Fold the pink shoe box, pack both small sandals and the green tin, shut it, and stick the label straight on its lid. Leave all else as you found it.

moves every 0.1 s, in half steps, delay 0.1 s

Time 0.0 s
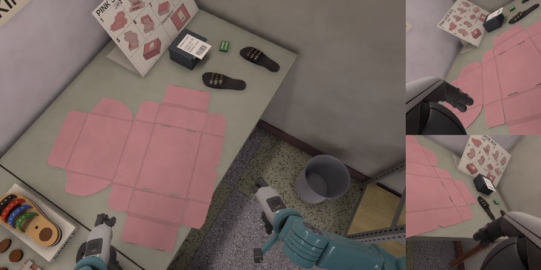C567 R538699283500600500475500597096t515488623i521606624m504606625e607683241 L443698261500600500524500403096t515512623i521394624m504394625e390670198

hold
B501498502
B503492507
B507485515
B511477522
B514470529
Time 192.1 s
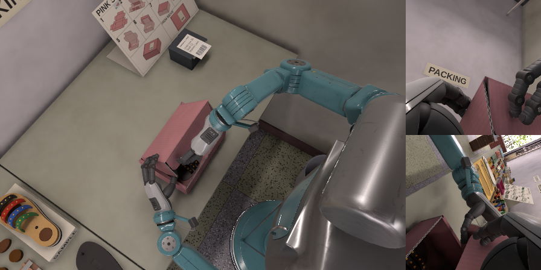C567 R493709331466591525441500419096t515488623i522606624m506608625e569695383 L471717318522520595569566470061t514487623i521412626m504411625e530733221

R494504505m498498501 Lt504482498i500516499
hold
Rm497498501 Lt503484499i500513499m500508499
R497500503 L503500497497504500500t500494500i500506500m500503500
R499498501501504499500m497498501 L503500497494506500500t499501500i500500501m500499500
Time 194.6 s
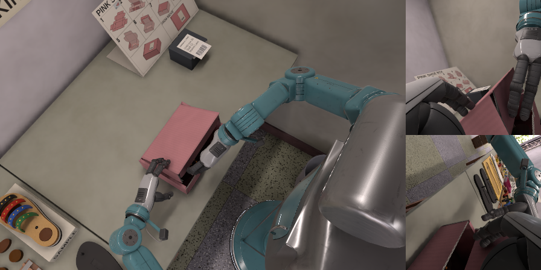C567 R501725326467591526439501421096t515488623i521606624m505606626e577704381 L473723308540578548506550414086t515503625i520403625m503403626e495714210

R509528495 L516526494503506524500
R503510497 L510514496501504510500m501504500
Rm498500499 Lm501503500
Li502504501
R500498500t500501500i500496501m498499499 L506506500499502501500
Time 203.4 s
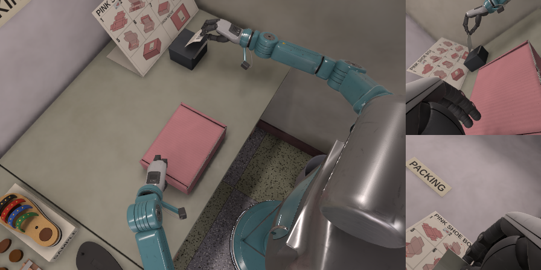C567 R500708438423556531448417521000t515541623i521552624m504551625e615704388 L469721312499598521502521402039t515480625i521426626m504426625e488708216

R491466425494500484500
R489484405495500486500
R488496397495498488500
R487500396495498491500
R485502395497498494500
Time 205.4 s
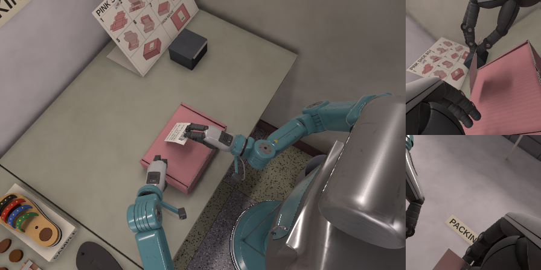C567 R489707339418547531456412517000t515541623i521552624m504551625e596725363 L469721312499598521502521402039t515480625i521426626m504426625e488708216

hold
R499514501t500509497i499495498m500494496
R499530501500498500500t500506498i499496499m500494497
R501538499t500505499i500497499m501495497
R504536496t500504499i500496498m501496498 L503500506497500500500
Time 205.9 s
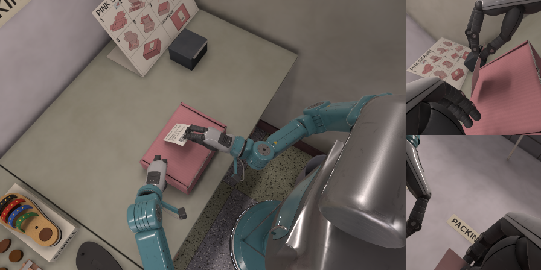C567 R489712339417547530456412516000t515540623i521553625m504550624e598726362 L469721312499598521502521402039t515480625i521426626m504426625e488708216

R510534493t500503499i500496498 L510502534492500500500
R513532494t499503499m500497498 L517504566487500501500
R513534494i500497499 L522504583484500501500
R512534495 L520504584483500499500
R510534493t499503499m500498499e511502498 L520502582483500499500
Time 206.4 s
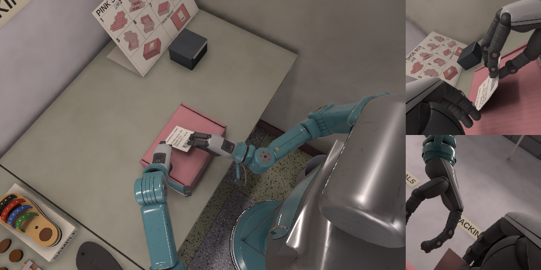C567 R491720337417547530456412516000t515540623i521553625m504550624e602727361 L472722325500599511502511401039t515480625i521426626m504426625e486707229

R509534495e507500499 L522502583484500501500
R506522497 L522504583484500501500
Ri499498499 L520504576486500499500
L513502547492500500500
Rt499502499 L505500517
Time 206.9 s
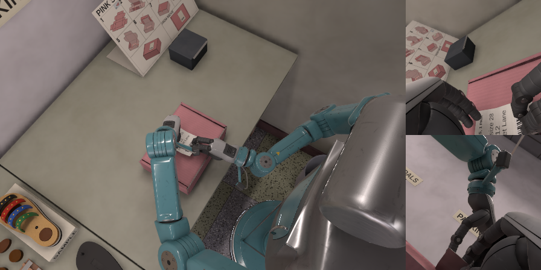C567 R493726337417547530456412516000t515540623i521553625m504551624e604727360 L478723346500600496502496400039t515480625i521426626m504426625e487698257

hold
L500500500
Rt500502500m500498499 L500502500
R499498501t500501500i500499500m500499500 L500510500
Rt500499500i500501500m500501500 L500520500
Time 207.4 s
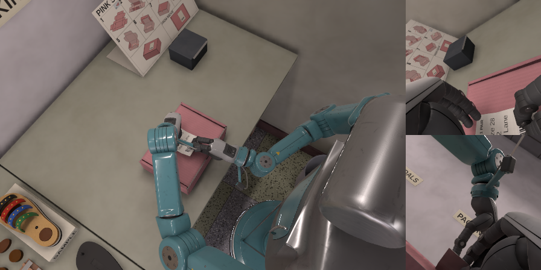C567 R493726337417547530455412516000t515539624i521553625m504551625e604727360 L478724346500600497502497400039t515480625i521426626m504426625e487699257

R499496501i500502500m500502500 L500526500
R497494500t500498500i500502500m500502500 L501528501
R496494501t500497500i500503500m500503500 L501528501
R499494501t500493500i500506500m500507500 L501524501
Rt500493500i500506500m500509500 L501518499
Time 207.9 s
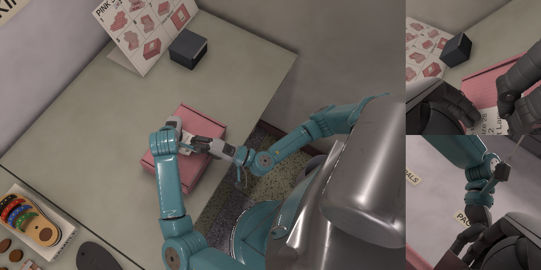C567 R492725337417547530455412516008t515533624i521557624m504555625e603727360 L478729346500600497502497400040t516481625i521427625m504427625e489701256

R500498500t500494500i500505501 L500516497500500500500i500499500
Rm500504501
Rt500498500 Lt499498499
Ri500501500 Li500498500
Rt500501500
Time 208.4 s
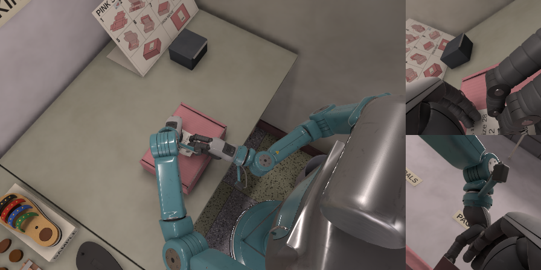C567 R492724337417547530456412516021t515526624i521562625m504562625e603727360 L478730346500600499502499400038t515480624i521427625m504427625e489701256

Lm500498501
R503500500t500502500 L499516499
R506500497t500503500 L497518497t500501501i500497501
R507500496
R509498495t499504499 Li500496501m499497502
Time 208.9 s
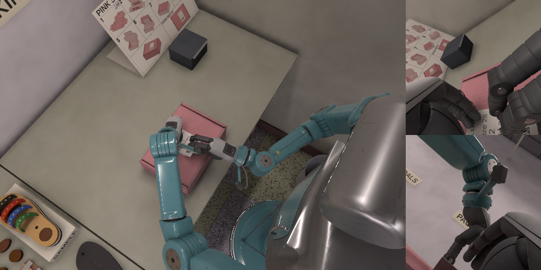C567 R492725337417547530456412516022t515526625i521563625m504562626e604727360 L478730347500600499502499400037t515480624i521428625m504427624e489702256

R509498495t499505499 Li500496501
R510498493 Lt500501500m499496502
R510498493t500506498 Li500495501
R513496494t500506498 Lm500496502
R524494494t500507498 Lt500501500
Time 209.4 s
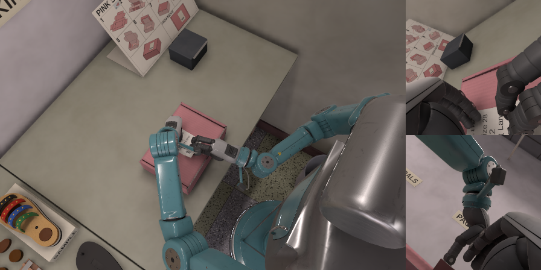C567 R494725336417547530456412516021t515527625i521563625m504562626e605727360 L478730347500600499502499400037t515480624i521428625m504427625e489701256

R537494496 Li500494501m500495502
R550492517
R550494543t500501500
R545490559t500499501e551466553 Lm500495502
R541486557t500498501e546464553 L499520499
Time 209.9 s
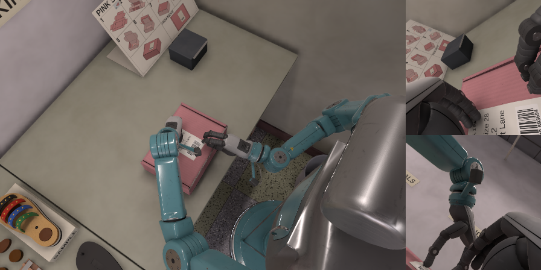C567 R506723342417547530456412516015t515532624i521563625m504562626e616723367 L478730346500600500502500400039t515481624i521427625m504427625e489702255

R527490535e528476531
R508498515 Li499495501
R498500504
Li499494501m500494502
hold
hold
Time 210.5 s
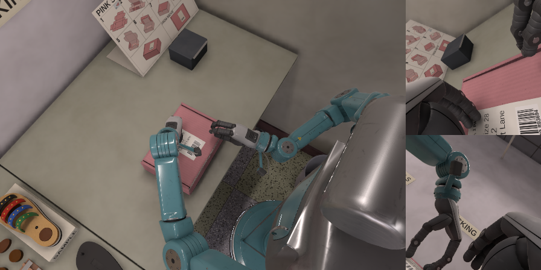C567 R509721347417547530456412516016t515531624i521563625m504562626e620720371 L478730346500600500502500400039t515481624i521427626m504427625e489702255

R497504503
hold
Lm500494502
R497502503 Li500494500m500493502
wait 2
R514496536t500494500i500505500m500506500 L509492492500498500500t500499500
R528490569t500489500i500511500m500511500 L523468484504496499500
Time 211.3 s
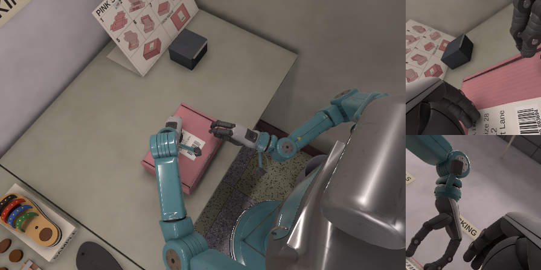C567 R510721350417547530456412516018t515530624i521564625m504563626e622718373 L478729346500600500503500400043t515481624i521422625m504423626e489702254

R537488582t500488500i500511500m500512500 L553470478506496500500i500501500m500497501
R537488580e543432553 L575494472i500504500m500504499
R536488581 L555524480500500500500i500505500m500505498
R534488582 L520538492m500505499
R536490581 L501532499m500502499
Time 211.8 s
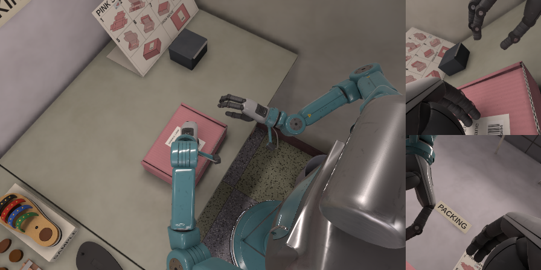C567 R519718369417547530455412516041t515519624i521574625m504575626e631704384 L490728341499600503504503400040t515480624i521425626m504424626e491707250

R533490575 L500516500m500501500
R520494549 L500514500
Lt500501500
hold
hold
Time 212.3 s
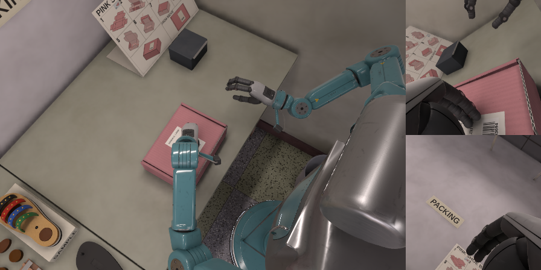C567 R524716382417547530455412516042t515518624i521575625m504575626e638691390 L491730341500600503504503400039t515480624i521426626m504426625e491708249

hold
hold
R500500500 Lt500500501
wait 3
L492502494499500499500
L485492489494500500500
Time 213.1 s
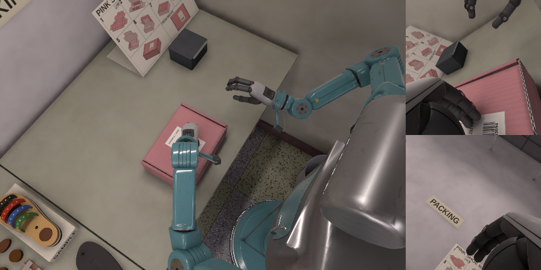C567 R524716382417547530456412516042t515518624i521575625m504575626e638691390 L490730341500600502504502400038t515480625i521426626m504426625e491708249

L478494488492500500500
L481500488492500500500
L488510492494500500500
L496514498
L497514500
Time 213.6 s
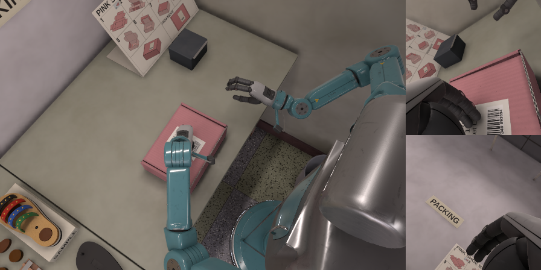C567 R524716382417547530456412516042t515518624i521575625m504575626e638691390 L487730339500600497504497400038t515480625i521427625m504427625e490706249

hold
L497514497
Li500498500
Rt500498500i500503500m500502500 L497506497t500501499i500496500m500496500
Rt500492500i500508500m500508500 L496470493497500500500t500507499i500489500m500489500
Rt500487500i500513500m500512500 L494432484503500500500t500513500i500482500m500482501
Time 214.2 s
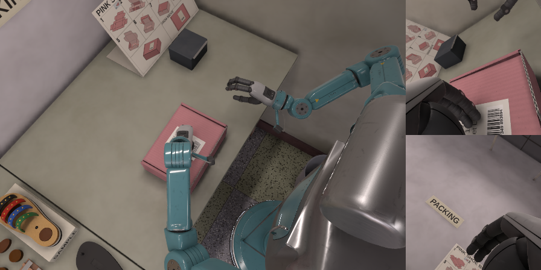C567 R524716382417547530455412516047t515516624i521578625m504578626e638691390 L486728338500600497504497400044t515482624i521423625m504423625e489706249

L484426455t500512500i500487500m500487500
L470452422503500500500t500508500i500494500m500494500
L462470405i500501500m500500499
L462478402i500501500m500501500
L462480402500500500500
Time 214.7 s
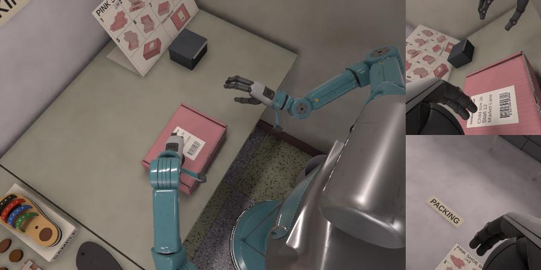C567 R524716381417547530455412516067t515505624i521588625m504588626e638691390 L480715322500600500504500400068t515494624i521412625m504411625e484703238

L461480400501500499500
L461482400501500499500
L465482408
L479488444500500500500
L492496480
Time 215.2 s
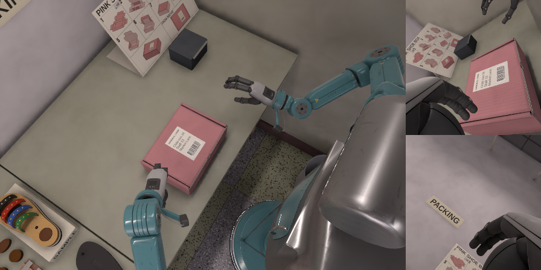C567 R524716381417547530455412516067t515505624i521588625m504588626e638691390 L470710296500600502504502400068t515494624i521412625m504412625e482700213

hold
hold
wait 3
R501500499
hold
hold
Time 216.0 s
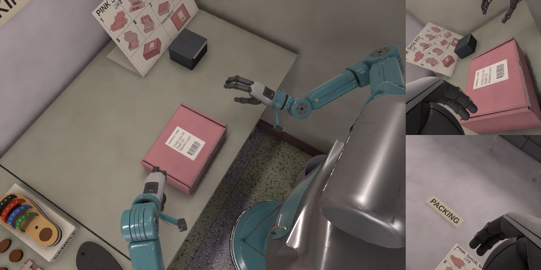C567 R524716381417547530456412516067t515505624i521588625m504588626e638691390 L470710296500600501504501400068t515494624i521412625m504412625e482700212

hold
hold
hold
hold
hold
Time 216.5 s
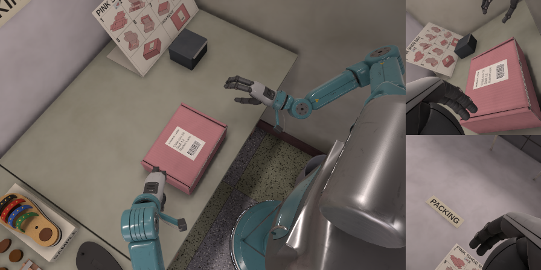C567 R525716381417547530455412516067t515505624i521588625m504588626e638690390 L470710296500600501504501400068t515494624i521412625m504412625e482700212

hold
hold
hold
hold
hold
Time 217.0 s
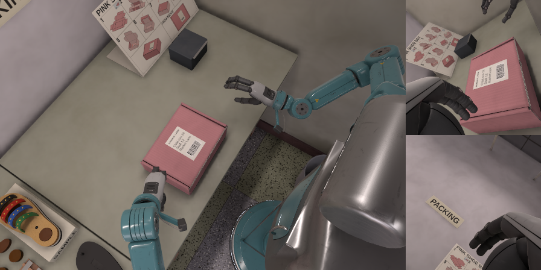C567 R525716381417547530455412516067t515505624i521588625m504588626e638690390 L470710296500600501504501400068t515494624i521412625m504412625e482700212

done
